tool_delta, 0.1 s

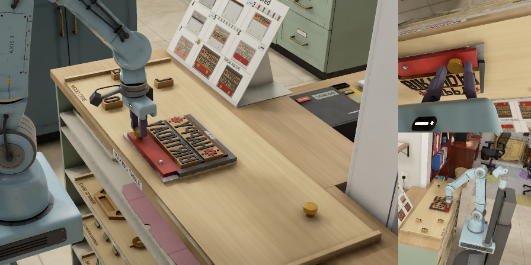R -133 803 1396, 2 100 1, -51 1 86, 35. Camera 860, 1 51 86, 100 -3 0

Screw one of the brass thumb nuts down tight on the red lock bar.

R506498500499500454500
